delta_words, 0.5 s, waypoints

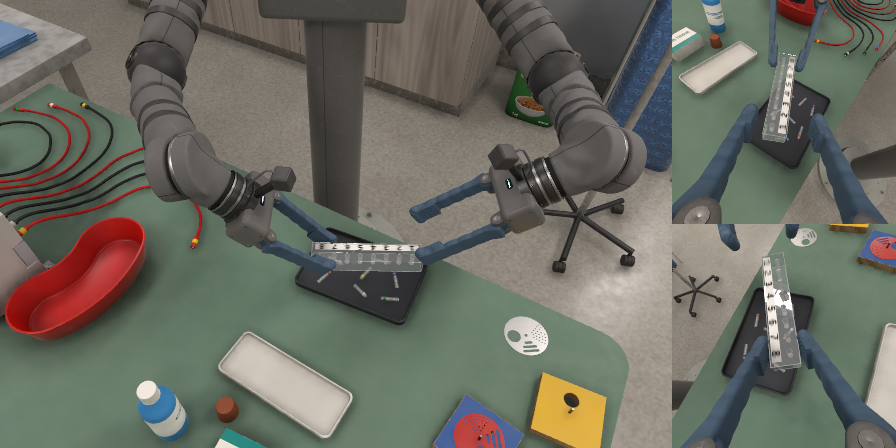R -22 620 464, 71 71 -2, -2 0 -100, 33. L 130 579 468, -80 60 0, 0 0 100, 64. Camera 1577, 0 77 64, 100 0 0

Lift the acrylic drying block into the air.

R right 2 up 4 away 5 ccw 1 close 33 L right 0
